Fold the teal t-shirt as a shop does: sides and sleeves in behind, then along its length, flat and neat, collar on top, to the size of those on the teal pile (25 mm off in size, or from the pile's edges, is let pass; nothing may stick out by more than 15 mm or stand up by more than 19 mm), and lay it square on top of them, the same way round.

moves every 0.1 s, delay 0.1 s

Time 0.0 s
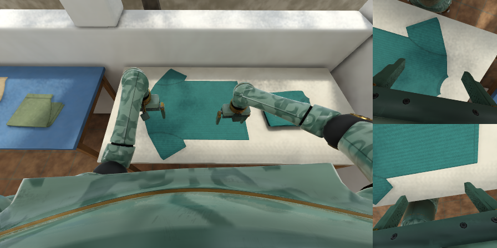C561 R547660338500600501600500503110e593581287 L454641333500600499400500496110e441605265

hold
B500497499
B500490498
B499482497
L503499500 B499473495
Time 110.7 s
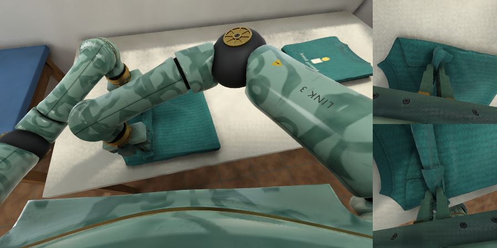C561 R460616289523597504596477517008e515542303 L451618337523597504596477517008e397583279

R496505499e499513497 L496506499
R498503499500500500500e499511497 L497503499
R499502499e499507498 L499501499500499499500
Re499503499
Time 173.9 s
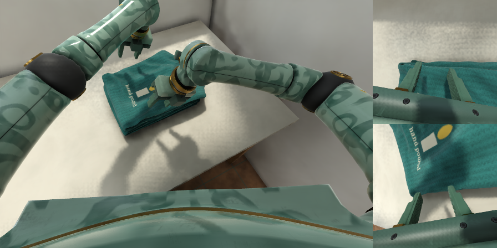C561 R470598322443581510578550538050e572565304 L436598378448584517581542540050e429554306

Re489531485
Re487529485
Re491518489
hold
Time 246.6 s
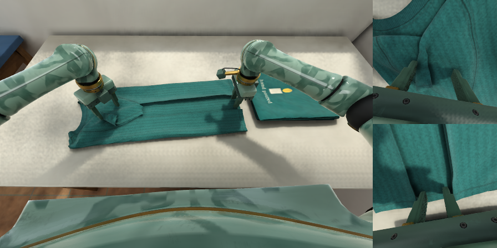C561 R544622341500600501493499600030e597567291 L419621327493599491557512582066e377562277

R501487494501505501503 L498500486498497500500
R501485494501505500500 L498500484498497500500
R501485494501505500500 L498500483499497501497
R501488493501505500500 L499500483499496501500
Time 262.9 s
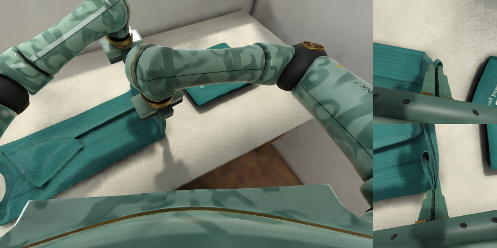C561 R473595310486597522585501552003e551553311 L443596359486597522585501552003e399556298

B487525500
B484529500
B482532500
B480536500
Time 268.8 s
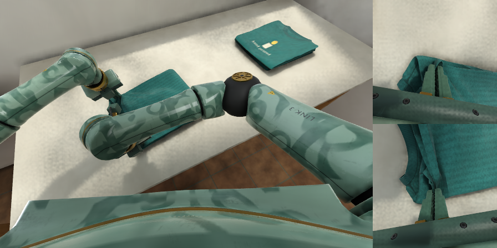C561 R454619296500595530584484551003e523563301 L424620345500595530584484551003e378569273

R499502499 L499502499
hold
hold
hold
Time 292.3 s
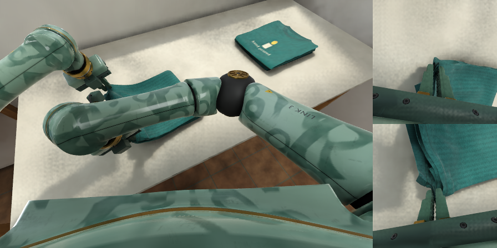C561 R451604295502595531584482551005e519560300 L421606344502595531584481551008e373562273

R500514499501500499500 L499515499502500498500
R500516499501500499500 L499516499502500498500
R499515499501499499500 L499514499
R499513499501499499500 L499513499501500498500
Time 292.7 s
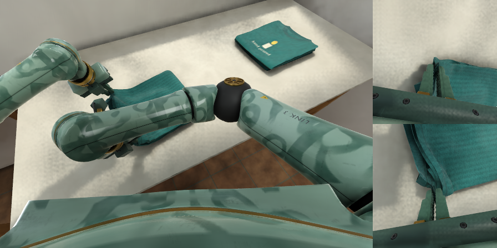C561 R451612295504594533584479551005e518565297 L421613344505594533583478551008e373565269

R500512499e500511494 L500512499
R500511499 L499511499501500499500
R500510499 L500511499
R500510499 L499510500
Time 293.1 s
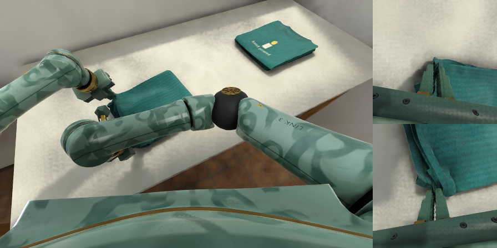C561 R451617295505594533583478551005e518568296 L420618343507594534583476551008e373567268

R500509499499500501500 L500509499
R499508499 L500508499501500500500
R499506499 L500505500501500499500
R499504499500501501512 L500503500
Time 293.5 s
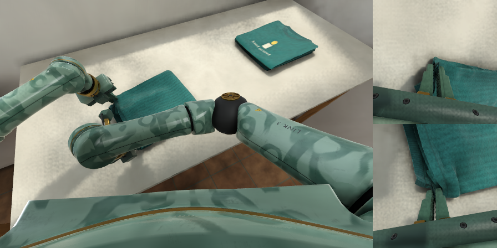C561 R450621294504595532583479551005e518571294 L420622343507594535583475550008e373569267

R497502498498500503500 L500502499
R495501497497500505517
R494500496497500506500
R493500495497500505503 L500500500
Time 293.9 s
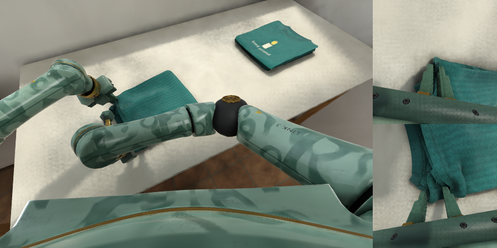C561 R449622293500595530584484551034e519573294 L420623343508593535582474550008e373569266

R493499495497500504500
R494499495498500503504
R495499496
R495498496499500501503
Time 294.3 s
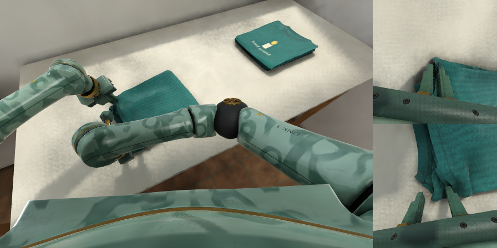C561 R446622292494596527585491552041e520574293 L420623343508593535582474550008e373569266

R496498497499500501500
R497498498500500501503
R499497500
R502496501500500499504
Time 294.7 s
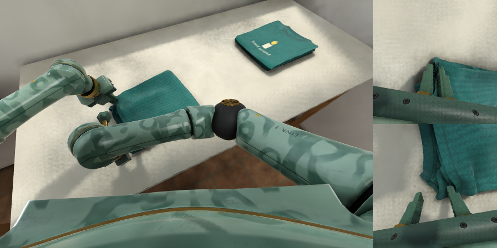C561 R444621290493596526585493552047e518574292 L420623343508593535582474550008e373569266

R503495502501500498500
R504494502501500499504
R505494502501500499500
R505494503501500498503
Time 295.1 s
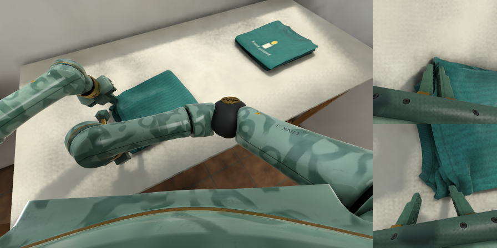C561 R445619291494596527585491552055e519573293 L420623343508593535582474550008e373569266

R504494503501500498500
R504494502501500498504
R504496502
R502498501501500499500
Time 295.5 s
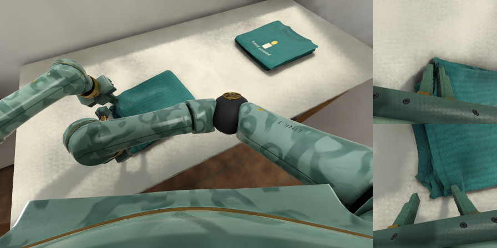C561 R447617292497596528585488552062e519570295 L420623343508593535582474550008e373569266

R501499500501500499500
hold
R500499500
hold
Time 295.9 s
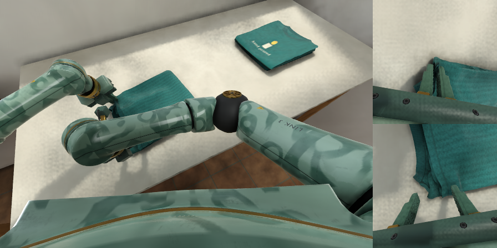C561 R447616293498596529585486552062e518570295 L420623343508593535582474550008e373569266

hold
hold
R501501499500500501506
R501502499499500501512
R501503499499500501500
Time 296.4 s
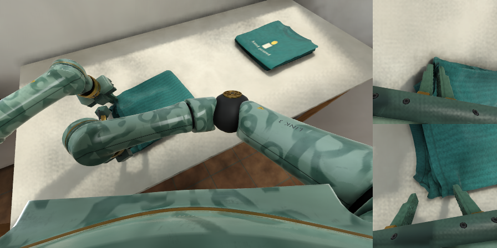C561 R448617293497596529585487552074e519570295 L420623343508593535582474550008e373569266

R501504499499500501506
R501505499499500501500
R501506500499500502500
R501506500
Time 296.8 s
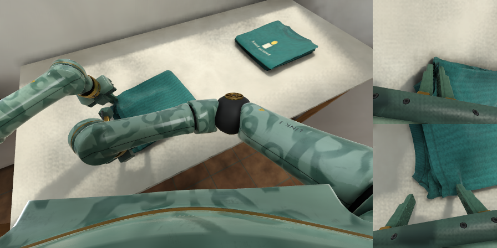C561 R448619292496596527585489552080e520571295 L420623343508593535582474550008e373569266

R501506500
R500506500500500501500
R500506500e503508496
R501506500499500501500
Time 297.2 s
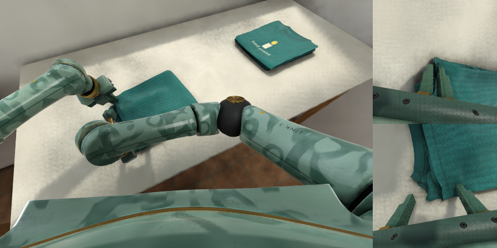C561 R448622292494596527585491552080e522574294 L420623343508593535582474550008e373569266

R501506499
R500504499500500501500
R500503500500500501500
hold
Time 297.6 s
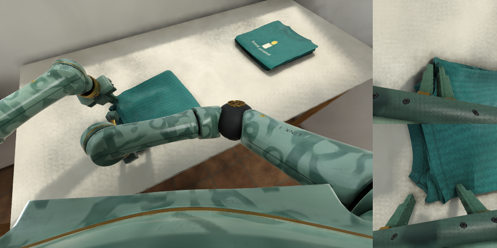C561 R448624293493596526585492552080e523576293 L420623343508593535582474550008e373569266

hold
hold
R500500499499500501500
R500501500499500502493
R502501501
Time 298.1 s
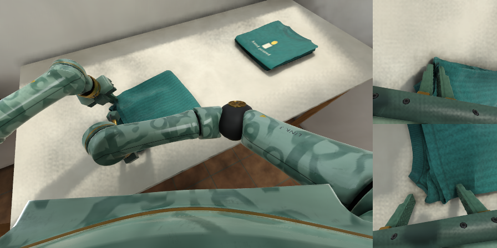C561 R448624293492596525585494552080e523577293 L420623343508593535582474550008e373569266

R503501501500500500493
R503501502
R503501502500500499494
R503501502
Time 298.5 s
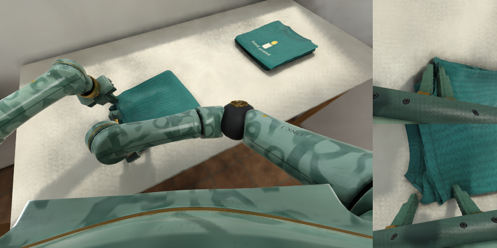C561 R449624293492596526585493552062e525577294 L420623343508593535582474550008e373569266

R503501501500500499494
R504501502
R503501502501501499493
R503501502
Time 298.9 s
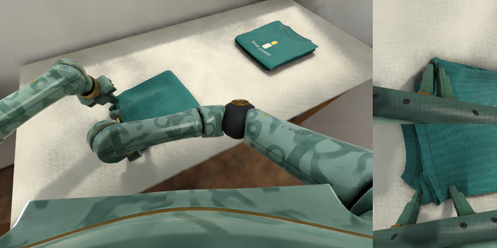C561 R451624294493596526585492552049e525577294 L420623343508593535582474550008e373569266

R503501501500500499494
R504501502500500499500
R504501502501500499494
R503501502501500498500
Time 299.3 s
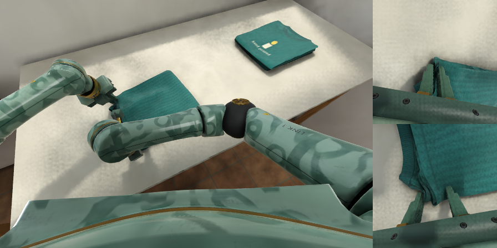C561 R452624295495596527585490552037e525576294 L420623343508593535582474550008e373569266

R503501502501500498494
R504501502501500498500
R504501502502500498493
R503501502502500497500
